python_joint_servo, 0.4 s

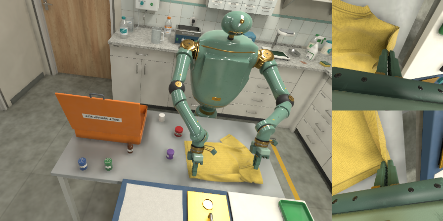R joints 74 14 -95 47 -132 55 -61, 667 -155 37, 44 3 -90, 90 3 44, 3. L joints 67 23 -72 70 71 -84 -15, 629 158 99, 39 1 -92, 92 6 39, 4. Torso joints 371. Base. Camera 1326 -366 941, -79 3 -62, -5 99 11
right.servo_j([1.289, 0.251, -1.661, 0.821, -2.299, 0.951, -1.068])
right.gripper.move(0.003)
left.servo_j([1.176, 0.396, -1.255, 1.219, 1.241, -1.470, -0.263])
left.gripper.move(0.004)
torso.move(0.371)
base.move(0.000, 0.000, 0.000)

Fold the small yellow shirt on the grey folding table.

right.servo_j([1.298, 0.257, -1.659, 0.818, -2.227, 1.004, -1.176])
right.gripper.move(0.000)
left.servo_j([1.168, 0.435, -1.286, 1.324, 1.373, -1.592, -0.140])
left.gripper.move(0.003)
